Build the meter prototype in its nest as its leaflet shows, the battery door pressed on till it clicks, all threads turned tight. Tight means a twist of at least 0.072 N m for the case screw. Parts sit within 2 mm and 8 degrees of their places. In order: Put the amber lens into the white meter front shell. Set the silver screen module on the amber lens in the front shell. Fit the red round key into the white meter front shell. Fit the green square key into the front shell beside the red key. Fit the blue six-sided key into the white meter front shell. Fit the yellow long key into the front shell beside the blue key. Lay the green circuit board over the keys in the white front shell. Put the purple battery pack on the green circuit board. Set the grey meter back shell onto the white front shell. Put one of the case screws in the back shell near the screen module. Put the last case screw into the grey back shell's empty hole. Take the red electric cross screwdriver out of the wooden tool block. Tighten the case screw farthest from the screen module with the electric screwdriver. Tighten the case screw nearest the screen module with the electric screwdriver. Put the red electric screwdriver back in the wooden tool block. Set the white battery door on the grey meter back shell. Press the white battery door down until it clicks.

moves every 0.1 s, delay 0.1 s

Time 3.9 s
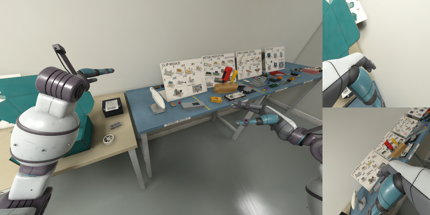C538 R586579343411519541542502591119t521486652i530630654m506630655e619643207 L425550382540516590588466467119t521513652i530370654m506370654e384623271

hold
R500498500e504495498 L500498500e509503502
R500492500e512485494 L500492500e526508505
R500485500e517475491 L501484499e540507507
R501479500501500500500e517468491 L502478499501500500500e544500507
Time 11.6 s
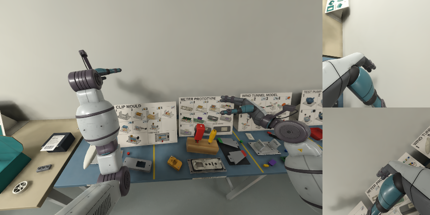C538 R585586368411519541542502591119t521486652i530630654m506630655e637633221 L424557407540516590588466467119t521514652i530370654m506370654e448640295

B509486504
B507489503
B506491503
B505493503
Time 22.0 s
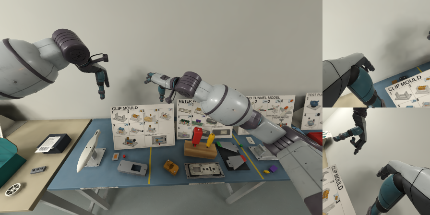C538 R488580392471585544440448561119t521486652i530630654m506630654e620589314 L422573384499600498520498402083t521514652i522375654m508446593e346548283

R484512479472508500500e487470522
R488510479474508498500e486470520
R491509479476509497500e487471518
R494507479477510496500e487471517
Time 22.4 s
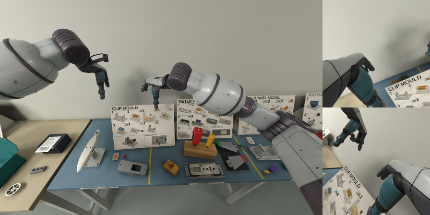C538 R483585382475596513449475582119t521486652i530630654m506630654e615578322 L422573384499600498520498402083t521514652i522375654m508446593e346548283

R497506479479511494500e487470516
R499505480481511493500e488471514
R501503481483510493500e488472512
R503502482485510492500e489474511
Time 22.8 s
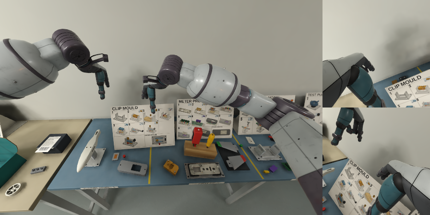C538 R483588373483598489462503592119t521486652i530630654m506630654e610566327 L422573384499600498520498402083t521514652i522375654m508446593e346548283

R505500483487510492500e490475510
R506499484489510492500e490476509
R507498485490510492500e491478507
R506498487491509492500e491479506
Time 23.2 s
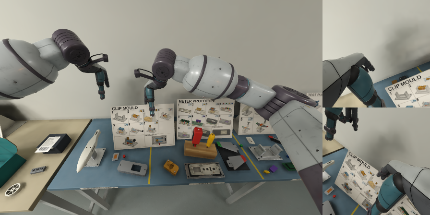C538 R485587366490597476475521595119t521486652i530630654m506630654e608559330 L422573384499600498520498402083t521514652i522375654m508446593e346548283

R506498488492508492500e492481505
R506498490493507493500e493483504
R506497491495506494500e494486503
R506497493496505495500e495487503
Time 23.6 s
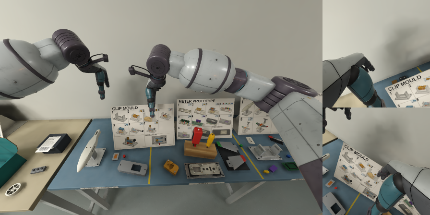C538 R488586361497594466490533594119t521486652i530630654m506630654e604550332 L422573384499600498520498402083t521514652i522375654m508446593e346548283

R505498494497504495500e496490503
R504498496497504496500e496492502
R502497497498503497500
R501499498
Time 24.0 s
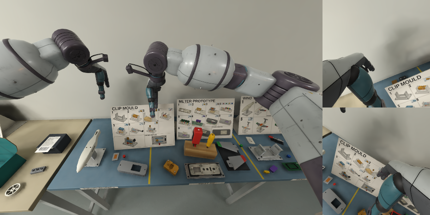C538 R490585358500593463497537593119t521486652i530630654m506630654e603546333 L422573384499600498520499402083t521514652i522375654m508446593e346548283

hold
hold
hold
hold
